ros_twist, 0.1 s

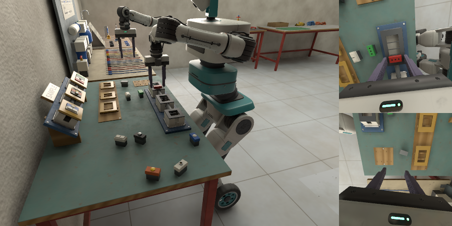R 428 -421 189, 0 0 -100, 98 -18 0, 68. L 314 -120 80, 0 0 -100, -100 4 0, 62. Base. Camera 595 950 508, -27 -83 -49, -95 32 -1

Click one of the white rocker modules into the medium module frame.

right_twist: {linear: {x: 0.009, y: 0.040, z: -0.019}, angular: {x: 0.00, y: 0.00, z: -0.17}}
right_gripper: {position: 0.068}
left_twist: {linear: {x: 0.018, y: 0.082, z: 0.123}, angular: {x: 0.00, y: 0.00, z: 0.00}}
left_gripper: {position: 0.062}
cmd_vel: {linear: {x: 0.000, y: 0.000}, angular: {z: 0.00}}
